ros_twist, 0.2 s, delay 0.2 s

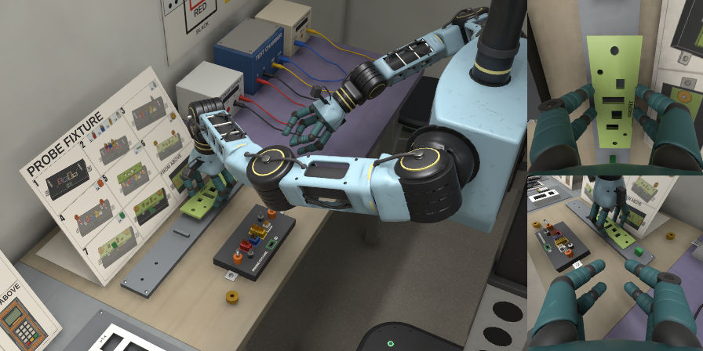R 455 -83 113, 53 63 -57, 77 -64 0, 25, tips 19 -20 131, 19 20 131, -19 21 131, -19 -21 131. L 587 100 30, 0 8 -100, 100 -1 0, 49, tips 19 32 130, 19 -33 131, -19 -33 131, -19 33 131. Base. Camera -65 999 1080, 36 -65 -67, -87 -49 0

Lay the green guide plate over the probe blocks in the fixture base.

right_twist: {linear: {x: 0.000, y: 0.000, z: 0.000}, angular: {x: 0.00, y: 0.00, z: 0.00}}
right_gripper: {position: 0.024}
right_thumb: {thumb_x: 0.000, thumb_y: 0.000, thumb_z: 0.000}
right_index: {index_x: 0.000, index_y: 0.000, index_z: 0.000}
right_middle: {middle_x: 0.000, middle_y: 0.000, middle_z: 0.000}
right_ring: {ring_x: 0.000, ring_y: 0.000, ring_z: 0.000}
left_twist: {linear: {x: -0.046, y: 0.011, z: 0.084}, angular: {x: -0.08, y: -0.01, z: 1.29}}
left_gripper: {position: 0.034}
left_thumb: {thumb_x: 0.000, thumb_y: 0.000, thumb_z: 0.000}
left_index: {index_x: 0.000, index_y: 0.000, index_z: 0.000}
left_middle: {middle_x: 0.000, middle_y: 0.000, middle_z: 0.000}
left_ring: {ring_x: 0.000, ring_y: 0.000, ring_z: 0.000}
cmd_vel: {linear: {x: 0.000, y: 0.000}, angular: {z: 0.00}}
